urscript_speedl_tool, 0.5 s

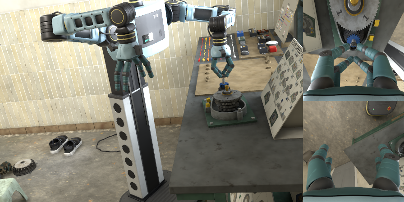R -115 363 1101, 0 100 0, 63 0 78, 112, tips 19 -66 131, 19 66 131, -19 66 131, -19 -66 131. L 241 516 1478, 0 100 0, -100 0 4, 13, tips 19 14 130, 19 -15 131, -19 -5 130, -19 6 130. Base. Camera 677, -6 37 93, 99 16 0

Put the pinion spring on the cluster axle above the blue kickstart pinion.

speedl(in_tool([0.000, 0.000, 0.000, 0.00, 0.00, 0.00]), a=5) # right
rq_move(0) # right
set_thumb([0.000, 0.000, 0.000]) # right
set_index([0.000, 0.000, 0.000]) # right
set_middle([0.000, 0.000, 0.000]) # right
set_ring([0.000, 0.000, 0.000]) # right
speedl(in_tool([0.000, 0.001, 0.032, 0.00, 0.00, 0.00]), a=5) # left
rq_move(255) # left
set_thumb([0.000, 0.000, 0.000]) # left
set_index([0.000, 0.000, 0.000]) # left
set_middle([0.000, 0.000, 0.000]) # left
set_ring([0.000, 0.000, 0.000]) # left
set_base([0.000, 0.000, 0.000])
